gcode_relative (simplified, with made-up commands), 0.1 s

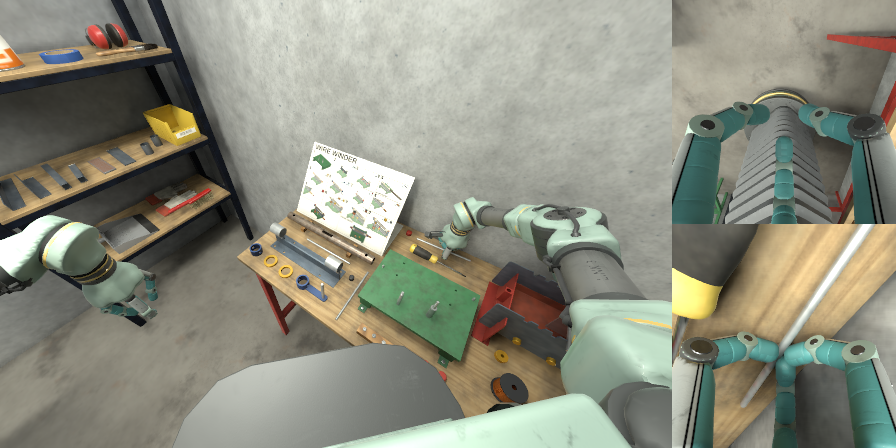R 567 -513 822, 16 -14 -98, 73 -66 21, 4, tips 0 -14 132, 7 5 132, -6 5 132. L 420 394 987, 0 0 -100, 97 -24 0, 32, tips 0 24 146, 20 -12 146, -21 -12 147. Base. Camera 106 -13 1521, 68 -11 -72, -16 -99 0

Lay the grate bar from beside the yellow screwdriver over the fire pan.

T1 G91 G1 X0.1 Y0.0 Z5.0 A0.0 B0.0 C0.0 S0.0
T1 M100 (thumb) 0.0 1.0 -0.9
T1 M100 (index) -1.1 0.0 -1.1
T1 M100 (middle) 1.5 -1.0 -1.1
T2 G91 G1 X0.3 Y-0.2 Z-0.1 A0.0 B0.0 C0.0 S32.2
